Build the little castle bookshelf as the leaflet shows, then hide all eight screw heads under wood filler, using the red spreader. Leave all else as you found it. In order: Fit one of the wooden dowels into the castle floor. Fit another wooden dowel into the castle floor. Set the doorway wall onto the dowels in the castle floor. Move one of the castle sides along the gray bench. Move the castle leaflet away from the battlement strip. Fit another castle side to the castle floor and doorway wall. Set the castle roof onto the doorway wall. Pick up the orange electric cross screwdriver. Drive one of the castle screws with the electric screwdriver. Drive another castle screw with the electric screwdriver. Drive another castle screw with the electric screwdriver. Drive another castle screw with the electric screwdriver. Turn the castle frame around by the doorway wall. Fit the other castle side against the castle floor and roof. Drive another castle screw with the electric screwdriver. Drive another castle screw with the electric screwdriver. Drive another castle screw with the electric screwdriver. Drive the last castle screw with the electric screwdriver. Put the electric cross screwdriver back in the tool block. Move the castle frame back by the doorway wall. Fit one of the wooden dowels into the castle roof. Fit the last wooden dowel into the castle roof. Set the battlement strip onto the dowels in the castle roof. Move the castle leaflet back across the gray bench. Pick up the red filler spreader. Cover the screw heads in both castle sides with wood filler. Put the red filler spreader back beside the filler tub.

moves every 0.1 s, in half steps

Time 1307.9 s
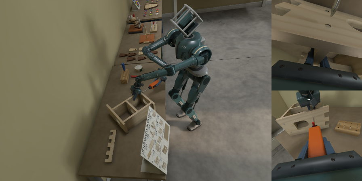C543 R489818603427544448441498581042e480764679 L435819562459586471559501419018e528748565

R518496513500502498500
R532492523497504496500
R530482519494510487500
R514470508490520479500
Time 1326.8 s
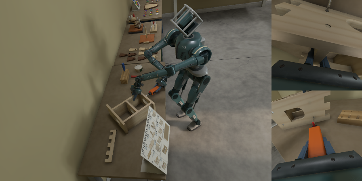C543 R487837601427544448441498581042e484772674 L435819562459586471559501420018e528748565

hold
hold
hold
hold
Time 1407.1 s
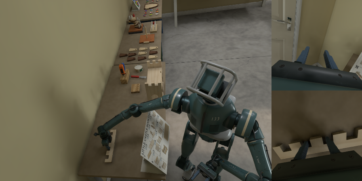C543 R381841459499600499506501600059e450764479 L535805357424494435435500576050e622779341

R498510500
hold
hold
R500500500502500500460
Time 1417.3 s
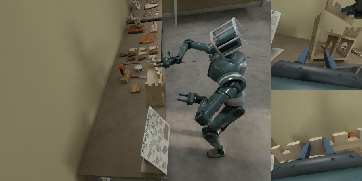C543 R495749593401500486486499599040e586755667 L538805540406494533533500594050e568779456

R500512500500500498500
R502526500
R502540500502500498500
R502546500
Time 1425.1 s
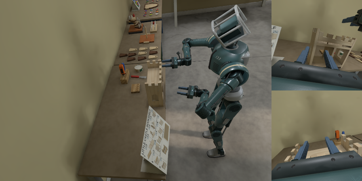C543 R513748592401501510510498599057e582748659 L538785540406494533533500594050e568759457

R498502500499500496540
R498506500500500490540
R494510501499500480540
R492512499497500470540
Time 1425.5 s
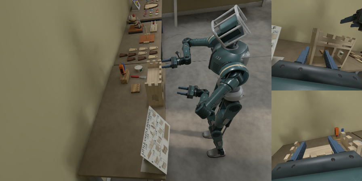C543 R512749592401512510510498599079e582747659 L538785540406494533533500594050e568759457

R492514499496500466536
R492516501496500464500
R492518503496500464500
R492518501496500464500
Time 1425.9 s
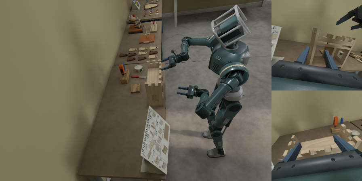C543 R510753592408537510510498600110e580743659 L538785540406494533533500594050e568759456

R494518501496500462500
R494516501496500462500
R496516501496500464500
R496516501496500464500
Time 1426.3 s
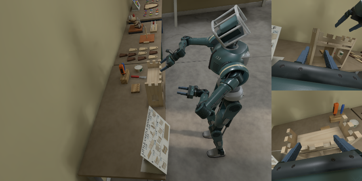C543 R509756592421561508509499600110e577740657 L538785540406494533533500594050e568759456

R496514501496500462500
R496516501496500462500
R496514499496500464500
R496514501496500464500
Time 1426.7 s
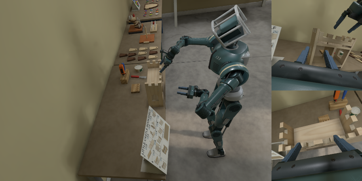C543 R508759592441580506509500600110e574737653 L538785540406494533533500594050e568759457

R498514500496500464500
R498512500496500464500
R498512500496500464500
R498512500496500464500
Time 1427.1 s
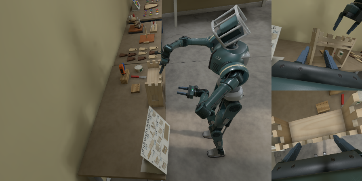C543 R508762592465593503509501600110e570735648 L538785540406494533533500594050e568759457

R498510500496500464500
R498510500496498464500
R500510500496498466500
R500508500497500468500e485480470
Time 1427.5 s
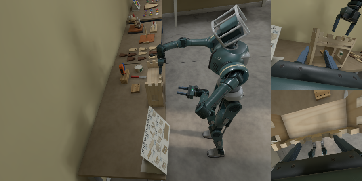C543 R507764592490600499509501600110e566733641 L538785540406494533533500594050e568759457

R500504500498500476500e488476478
R500502500500500486500
Re497486496
hold
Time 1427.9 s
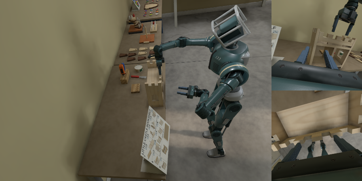C543 R507765592499600499509501600110e564729637 L538785540406494533533500594050e568759456

hold
hold
R498514500
R500528502
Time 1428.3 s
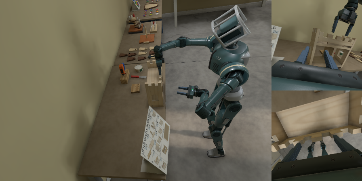C543 R507767592499600499509501600110e565729638 L538785540406494533533500594050e568759456

R500536502
R500536500
R500536500
R500546500
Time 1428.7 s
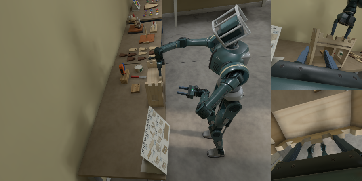C543 R507770593498600499509501600110e565732638 L539784540406494533533500594050e568759456

R500548500
R500550500
hold
hold
R500546500503500495500
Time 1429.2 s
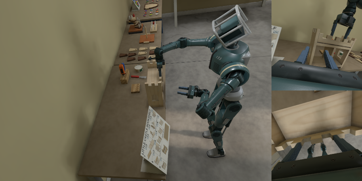C543 R507771593498600499509501600110e565732638 L539784540406494533533500594050e568759457

R500546500509500494500
R500544500513500496500
R500542502515500495500
R500542502511500496500
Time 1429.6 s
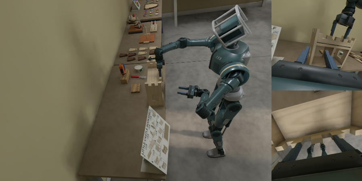C543 R507771592498600501509499600109e565732637 L539784540406494533533500594050e568759457

R500544502506500497500
R500544502498500498500
R500542502489500498500
R500542502486500498500
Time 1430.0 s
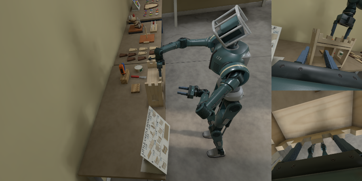C543 R507771592498600498509502600110e565733639 L539784540406494533533500594050e568759456

R500542500484500499500
R500544500489502498500
R500546500497502496500
R500544500503500495500
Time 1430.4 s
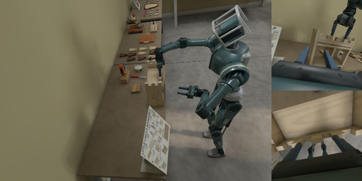C543 R507771592498600499509501600110e565733638 L539784540406494533533500594050e568759456

R500542502509500494500
R500542502513500496500
R500542502515500495500
R501544504511500496500
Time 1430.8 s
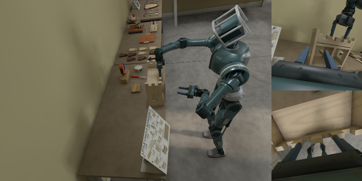C543 R507771592498600501509499600109e565732637 L539784540406494533533500594050e568759457

R501544504506500497500
R501544504497500496500
R500542502489500498500
R500542502486500498500
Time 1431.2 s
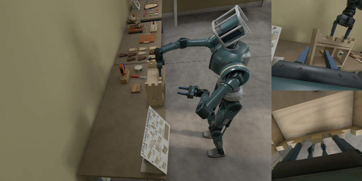C543 R507771592498600498509502600110e565733638 L539784540406494533533500594050e568759456

R500542502484500499500
R500544500489500498500
R500546500497500496500
R500546500503502495500
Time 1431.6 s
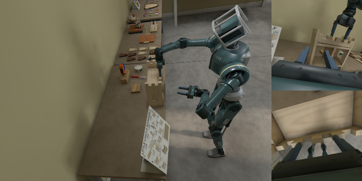C543 R507771592498600499508501600110e565733638 L539784540406494533533500594050e568759456

R500542502510502496500
R500542502513502496500
R501542504515502495500
R499544504511500496500
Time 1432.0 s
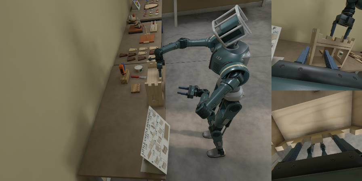C543 R507771592498600501509499600109e565733637 L539784540406494533533500594050e568759457

R499544504506500497500
R501544504497500496500
R501544504489502498500
R500544502486502498500
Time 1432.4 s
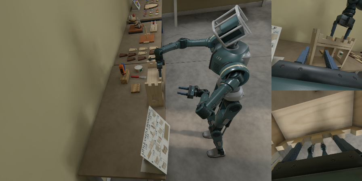C543 R507772592498600498509502600110e565734638 L539784540406494533533500594050e568759456

R500544502484500499500
R500546502489500498500
R500546502495502497500
R498546502503502495500
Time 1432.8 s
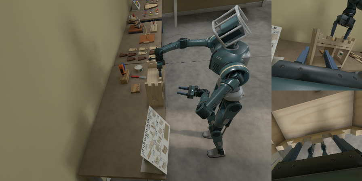C543 R507772592498600499509501600110e565734638 L539784540406494533533500594050e568759456

R500544502509502494500
R500544502515502495500
R501544504517500495500
R499546504511500496500
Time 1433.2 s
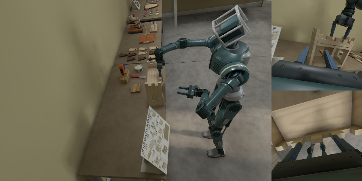C543 R507772592498600501509499600109e565733637 L539784540406494533533500594050e568759457

R501546504504500497500
R501546504498502498500
R501544504489502498500
R501544504484500499500
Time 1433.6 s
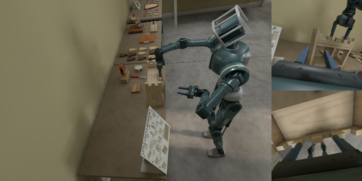C543 R507772592497600498509502600110e565734638 L539784540406494533533500594050e568759456

R500544502484500499500
R498544502489502496500
R498542502495502495500e503512504
R500538502499500496500
